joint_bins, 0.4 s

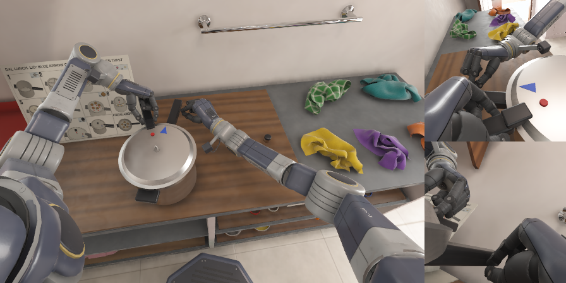R joints -6 50 -78 37 34 32 36, 596 220 146, 31 81 -50, 48 33 82, 0, tips 15 39 124, 17 51 125, 6 44 68, -10 41 61, -21 40 55. L joints 49 65 -58 47 97 -101 -54, 505 309 185, -40 -26 -88, -52 86 -2, 13, tips 16 -26 124, 16 -64 125, 6 -45 63, -10 -43 56, -22 -42 51. Torso joints 643. Base. Head 12 54. Camera 106 17 694, 57 11 -82, 20 -98 0

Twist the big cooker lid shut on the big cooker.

127 128 129 128 128 127 127 0 128 128 128 129 128 128 128 128 128 128 128 128 128 128 128 122 130 127 128 126 127 117 0 128 128 128 128 128 128 128 128 128 128 128 128 128 128 128 128 128 128 128 128 128
